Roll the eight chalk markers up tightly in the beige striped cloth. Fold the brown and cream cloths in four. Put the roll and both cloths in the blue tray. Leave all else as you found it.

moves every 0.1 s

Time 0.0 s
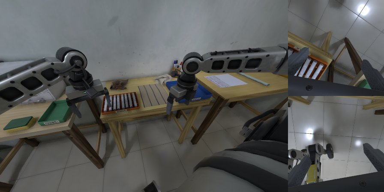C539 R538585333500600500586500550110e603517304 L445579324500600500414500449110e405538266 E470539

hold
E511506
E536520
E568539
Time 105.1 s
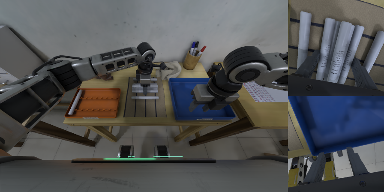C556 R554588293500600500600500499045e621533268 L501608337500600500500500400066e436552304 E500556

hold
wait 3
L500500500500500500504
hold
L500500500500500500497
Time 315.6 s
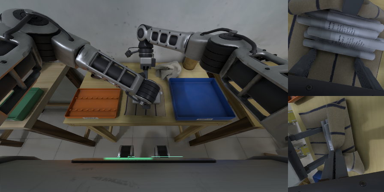C556 R501594332500586449501551586002e551536309 L502608314500592539600500500080e439526309 E500556

R500493487 L500500491
R500492487499500500500 L500500491
R500492488 L500500491
R500493488498500500500 L500500491
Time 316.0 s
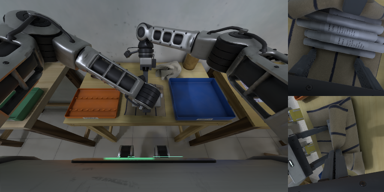C556 R501590326500585448501552585002e556536309 L502608310500592539600500500080e439527309 E500556

R500493488 L500500491
R500493488 L500500492e503497501
R500493488 L500500492
R500493488e510496499 L500500492
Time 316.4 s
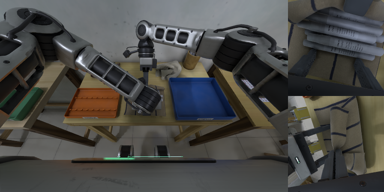C556 R501587321500585447501553585002e560535309 L502607307500592539600500500080e441526309 E500556

R500493488e507495500 L500500492
R500493488500500500500e507496500 L500501492
R500493488e507497500 L500501492
R500492488 L500500492
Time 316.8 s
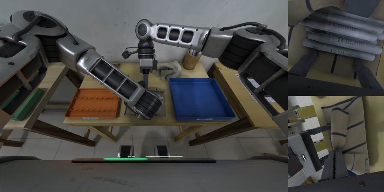C556 R501585317500585447501553585002e563533309 L502608303500592539600500500080e442527309 E500556

R500492488 L500499492
R500493489 L500500492
R500496493 L500500495
hold
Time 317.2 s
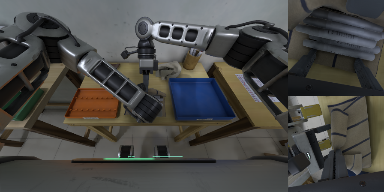C556 R501582312500585447501553585002e566533308 L502608301500592539600500500080e443528310 E500556

L500500500
hold
hold
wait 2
R500498508504500500500
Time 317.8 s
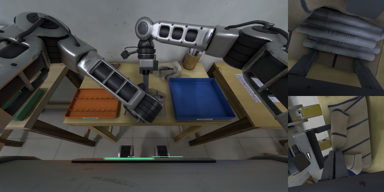C556 R501582312500585447501553585002e566533308 L502608300500592539600500500080e443528309 E500556

R500496515508500500500 L500501500
R500496519510500500500
R500498520510500500500
R500500521512500500500 L500501500
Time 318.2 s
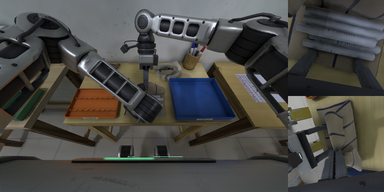C556 R501581321500592460501540592002e565530309 L502608301500592539600500500080e443528310 E500556

R500501522515500500500
R500502523517500500500e504488500 L500501499
R500504523517500500500 L500502499
R500505522517500500500
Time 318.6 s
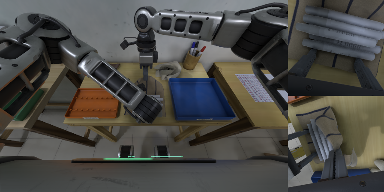C556 R501582330500599483501517599002e566526309 L502608300500592539600500500080e443528310 E500556

R500507521517500500500
R500509519517500500500
R501510518517500500500
R501512517517500500500
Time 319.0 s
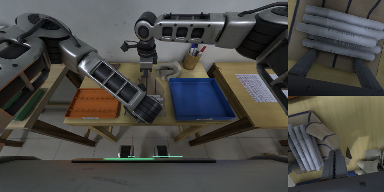C556 R502586339500600508501492600002e568525308 L502608300500592540600500500080e444528310 E500556

R500512516516500500500
R500508509510500500500
R500502503504500500500
hold
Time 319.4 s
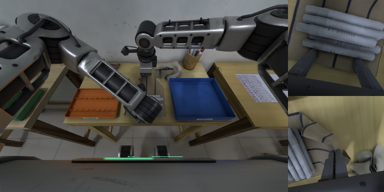C556 R501589342500598521501479598002e569525308 L502608300500592540600500500080e444528310 E500556

hold
hold
hold
hold
R500504497502500500500 L500502498
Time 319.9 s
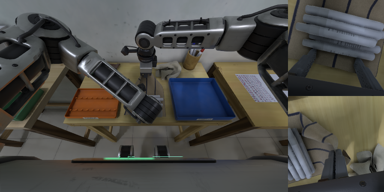C556 R501589342500598521501479598002e569525308 L502608300500592540600500500080e444528310 E500556

R500508494504500500500 L500502497
R500510493505500500500e504500499 L500502495
R500509494505500500500 L500502495
R500509495505500500500 L499502495
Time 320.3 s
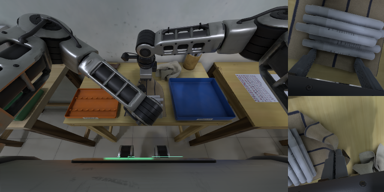C556 R501592339500597526501474597002e570526308 L502608299500592540600500500080e444528310 E500556

R500510495504500500500 L499502495
R500511495 L499502495499500500500
R500511496 L500502494
R500511496 L500502494
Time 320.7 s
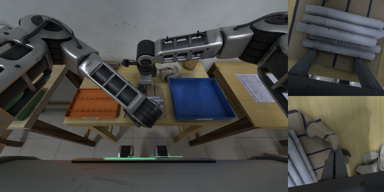C556 R501596337500595531501469595002e570528308 L502608298500592539600500500080e445529310 E500556

R500511497 L500502494
R500511497 L499502496
R500510499 L499502497
R500509501497500500500
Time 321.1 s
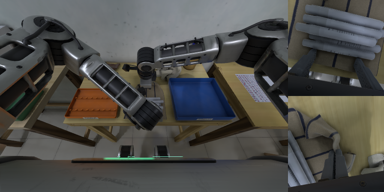C556 R501601336500595531500469595002e570531308 L502608296500592539600500500080e445529309 E500556

R500508503494500500500
R500508505493500500500
R500508507492500500500
R500506509492500500500
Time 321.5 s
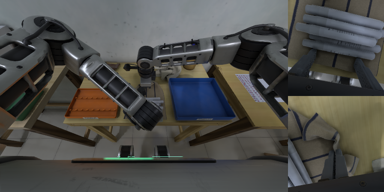C556 R501605338501598521500479598002e568533308 L502608296500592539600500500080e445529309 E500556

R500505509493500500500
R500505507493500501500
R500504507493500501500
R500503508494500500500
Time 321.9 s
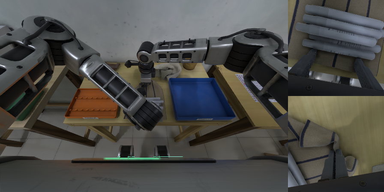C556 R501607341500599511501489599002e566535308 L502608296500592539600500500080e445529309 E500556

R500503508494500499500
R500503508494500500500
R499502507495500500500
R500501505497500500500
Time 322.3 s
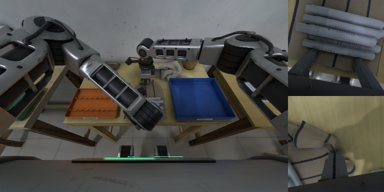C556 R501608345500600501500499600002e562537308 L502608296500592539600500500080e445529309 E500556

hold
hold
hold
hold
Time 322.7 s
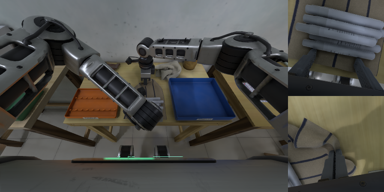C556 R501608345500600500500500600002e561537308 L502608296500592539600500500080e445529309 E500556

R500500502500500500538
R500500504
R500499505
R500499505e496496501
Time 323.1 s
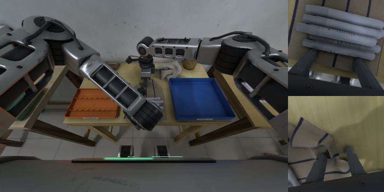C556 R501608347500600500500500600040e561537308 L502608296500592539600500500080e445529309 E500556

R500496504
R500492504
R500488503
R500485502
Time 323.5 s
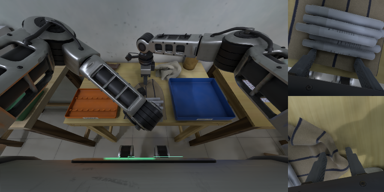C556 R501604348500600500500500600040e560535309 L502608296500592539600500500080e445529309 E500556

R502482500501500500500
R503480499503501500500
R505478496504500500500
R507476494504500500500
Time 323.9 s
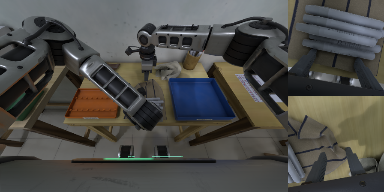C556 R503596348500600504501496600040e564530309 L502608296500592539600500500080e445529309 E500556

R510473493504500500500
R511473493503500500500e517481497 Le500500500
R507482495
hold
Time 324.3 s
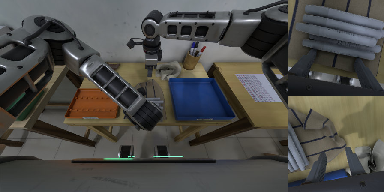C556 R506586345500600509501491600040e571524308 L502608296500592539600500500080e445529310 E500556

hold
hold
R500500499500501500500 L500501498
R501500500500502500500 L500499497
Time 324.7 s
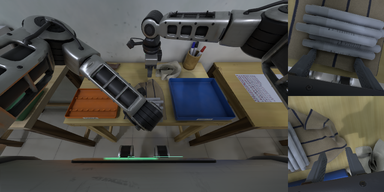C556 R506586345500600508502492600040e571524308 L502608296500592539600500500080e446529309 E500556

R502500500500502500500 L500497497
R503500500500503500500 L499494499
R503501500499509502500 L498489500498500500500
R505502500498515505500 L497484502497500500500
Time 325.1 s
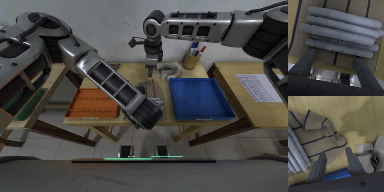C556 R508586345499600507512493599040e572524308 L501604295500593537600500500080e445528310 E500556

R506504499498517506500 L495480503496500500500
R507504499498517506500 L494478503496500500500
R507505499498517506500 L492481505496500500500
R507505499497518506500 L491486507496500500500
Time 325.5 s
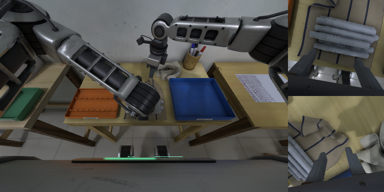C556 R511588344491599506537498593040e577527306 L498596297500595532600500500080e438522309 E500556

R507506499497517505500 L490493509495501497500
R506506499496515504500 L490497512495501495500
R505507499496515504500 L489499517494501494500
R505507499496515504500 L488500523494501494500
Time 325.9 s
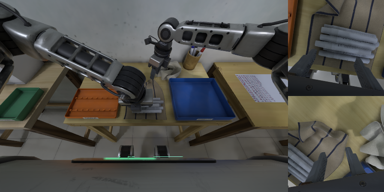C556 R513590344486599503556505583040e582530304 L494595302506597525600494499080e425521307 E500556

R505507499496515504500e508502498 L486500528494501493500e464499488
R505508499496515504500 L485500532494501493500
R505508499496515504500 L484499536494502494500
R504509498496515504500 L483500540494502494500
